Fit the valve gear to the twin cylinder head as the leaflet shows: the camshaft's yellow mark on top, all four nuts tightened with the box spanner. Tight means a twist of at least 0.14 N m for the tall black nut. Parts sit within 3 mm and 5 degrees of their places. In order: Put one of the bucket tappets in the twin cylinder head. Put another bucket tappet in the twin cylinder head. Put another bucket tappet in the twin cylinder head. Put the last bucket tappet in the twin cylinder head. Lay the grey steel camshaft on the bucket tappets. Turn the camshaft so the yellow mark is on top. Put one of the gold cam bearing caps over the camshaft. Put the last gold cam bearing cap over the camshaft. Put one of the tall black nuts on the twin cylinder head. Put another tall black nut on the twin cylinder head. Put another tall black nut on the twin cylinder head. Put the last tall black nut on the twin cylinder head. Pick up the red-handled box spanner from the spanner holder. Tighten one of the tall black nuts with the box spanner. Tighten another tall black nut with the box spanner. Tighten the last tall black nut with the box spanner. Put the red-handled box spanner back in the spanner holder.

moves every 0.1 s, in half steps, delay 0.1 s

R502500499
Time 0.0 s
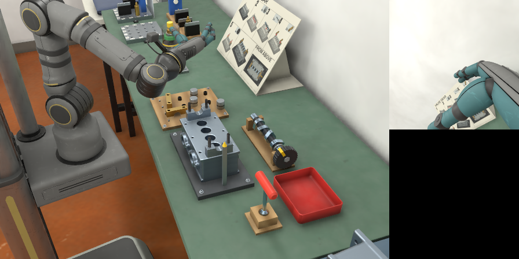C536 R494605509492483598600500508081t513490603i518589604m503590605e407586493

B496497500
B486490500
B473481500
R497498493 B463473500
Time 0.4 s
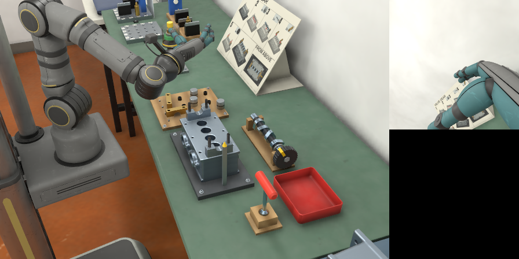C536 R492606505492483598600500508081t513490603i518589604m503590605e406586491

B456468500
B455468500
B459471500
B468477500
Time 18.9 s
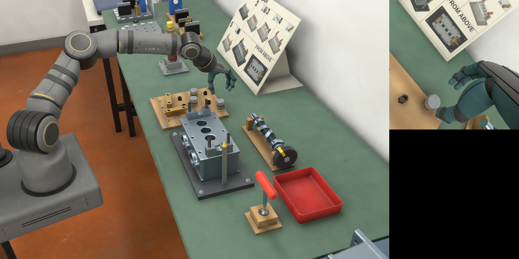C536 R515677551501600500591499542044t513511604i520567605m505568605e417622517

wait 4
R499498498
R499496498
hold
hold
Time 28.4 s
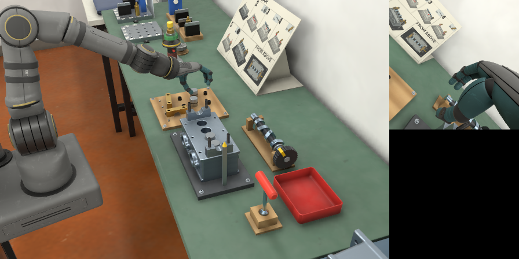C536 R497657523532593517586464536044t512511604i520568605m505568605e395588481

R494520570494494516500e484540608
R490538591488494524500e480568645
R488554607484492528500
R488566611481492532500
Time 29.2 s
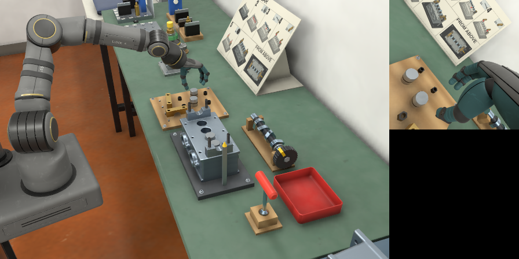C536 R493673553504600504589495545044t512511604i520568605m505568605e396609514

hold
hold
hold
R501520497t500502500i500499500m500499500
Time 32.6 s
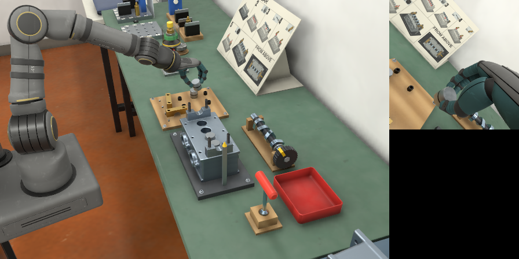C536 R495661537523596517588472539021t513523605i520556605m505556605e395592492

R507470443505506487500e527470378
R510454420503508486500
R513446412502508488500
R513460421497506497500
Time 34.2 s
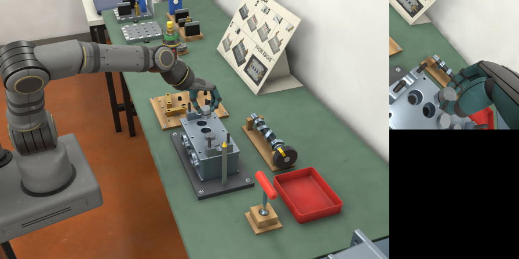C536 R501659491505600502595494530021t513523604i520557605m505556605e411594438

hold
Rt500515496
R501500502
hold
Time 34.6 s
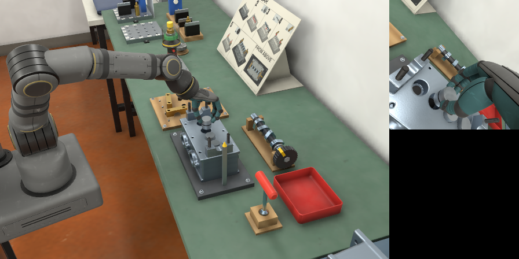C536 R502664490500600501596500529021t513523605i520557605m505556605e415596438

hold
R498508501
R496518500497500499500
R496524500
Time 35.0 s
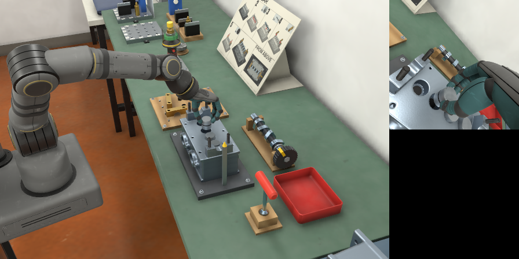C536 R501665490500600501596500529021t513523605i520557605m505556605e415596438

R498526501
R500528500500500500500
R500530500
R500522500
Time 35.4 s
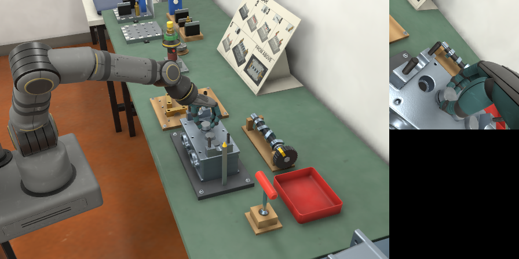C536 R501670490500600500596500529021t513523605i520557605m505556605e415595439

hold
hold
R502504499
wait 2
Rt500508498i500496499m500496498
Rt499500500i500500501m500499500
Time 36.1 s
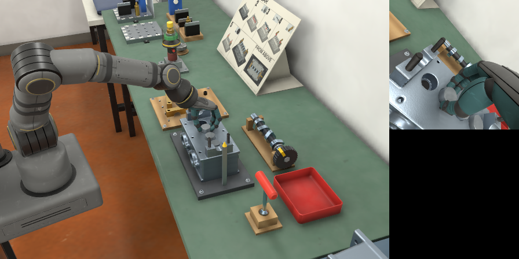C536 R501671490500600500596500529021t512523605i520557605m505556605e416596440

Rt500499500i500501500m500501500
Rt500498500i500502500m500501500
Rt500498500i500503500m500502500
Rt500497500i500503500m500503500
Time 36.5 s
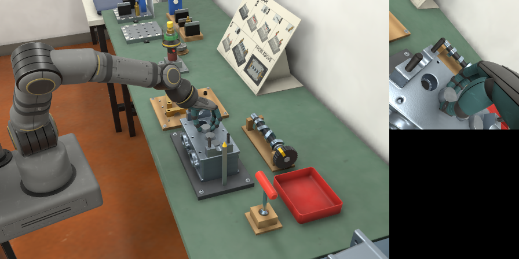C536 R501671490500600500596500529024t512521605i520558605m505557605e416596440

Rt500493500i500507500m500507500
Rt500492500i500508500m500508500
Rt501492500i500507500m501507500
Rt501493500i500505500
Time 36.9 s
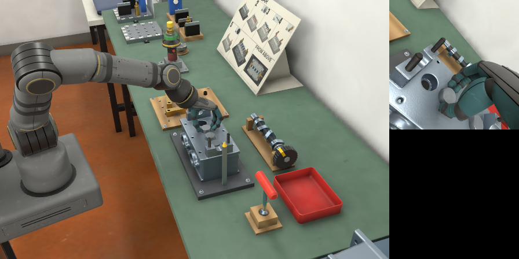C536 R501671490500600500596500529030t512519604i520562605m505561605e416596440

hold
Rt500498500i501500500m501500500
Rt500505500i500498500m500499500
Rt500514498i500494499m500495499
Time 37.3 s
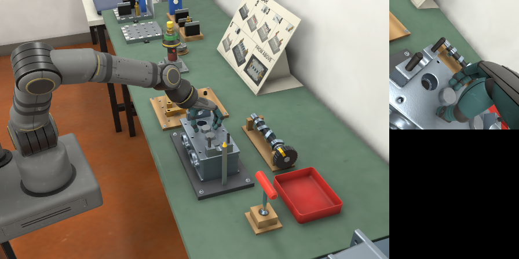C536 R501672490501600500596500529041t513513604i520567605m506565605e416596440

Rt501523496i499490499m499491498
Rt502523494i499489498m499490497
Rt501512497i499493499m500494499
Rt500504499i500499500m500499500e505506491
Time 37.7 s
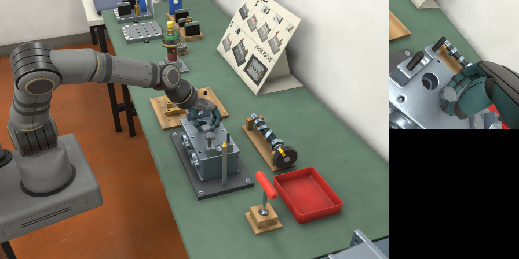C536 R501672490500600500596500529022t513525603i519559604m505559604e416596440

Rt500495501i500504501m500503501e511518474
Rt500495501m500503501e518528460
R503496501t500497501i500503501m500502501e519536451
R500462506502500495500t500501500i501500500m500499500e503528455
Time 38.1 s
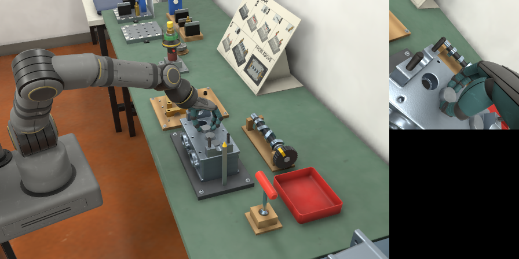C536 R501672490500600500596500530026t513522603i519560605m505561604e417598436

R499422518504498488500i500499499m500498499
R494400544508494477500t500497500i500502500m500502500
R489404572509492470500t500491500i500507500m500507500
R485430599514490466500m500507501
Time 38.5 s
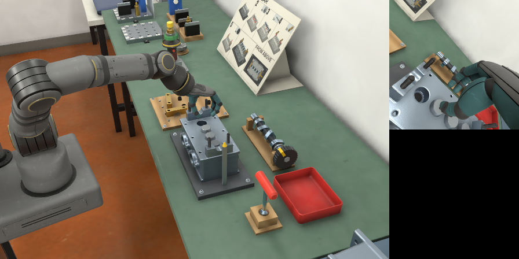C536 R501660495508600503595491531029t513520604i520562605m505561604e416600431

R484454617516490465500t500493501
R484482628519488466500e465444608
R483502631519488468500e473450617
R481518631519486477500t500499500i500500501e504474598
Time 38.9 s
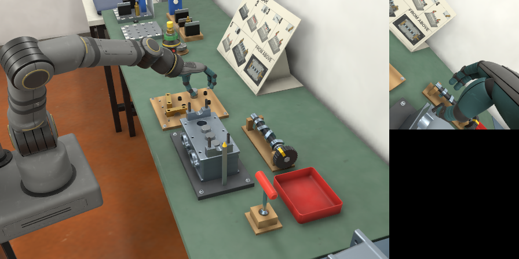C536 R499652514528595512589470534043t513512605i520567605m505567605e411593441

R483526631515484489500e547502561
R487530631506486504500e581524544
R491536629494488518500e606542541
R493546629485488528500
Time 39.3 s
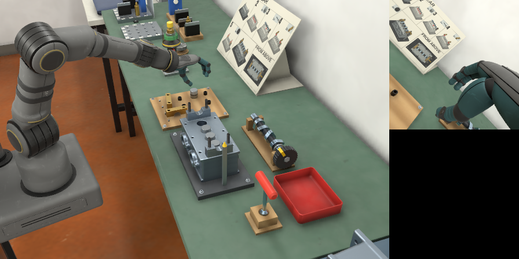C536 R496656536531593521584463539043t513511604i520567606m505567605e416591454

R492558627479488533500
R490568623477488533500
R491574619474488532500
R492582605475490528500
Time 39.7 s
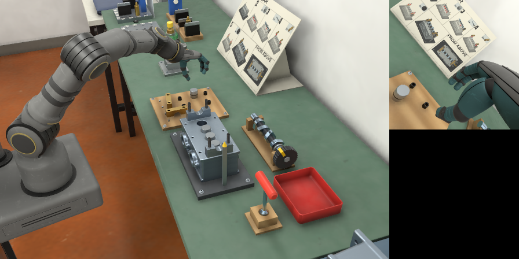C536 R494665557514598512586482547043t513511604i520567606m505567605e435602464

R492586586478492524500
R494568554483494516500
hold
hold
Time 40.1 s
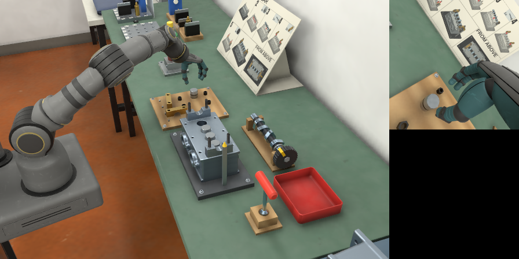C536 R492677570501600500585499552043t513511604i520567606m505567605e444616480

hold
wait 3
R499500498
R499502498
hold
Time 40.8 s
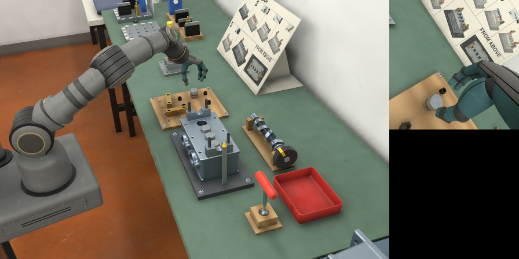C536 R492678571500600500585500553043t513511604i520567606m505567605e445617482

hold
hold
R501522497t500503500i500497500m500497500
R501542497501500502500t500504500m500498500
R499554498t501512498i500494499m500495499
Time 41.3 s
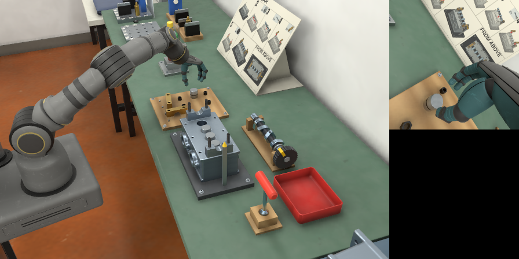C536 R492678570501600500585500553043t513511604i520567606m505567605e445617482

R500548500t500502500i500498500m500499500
R500532500t500499500
Ri500502500
R501504497i500501500
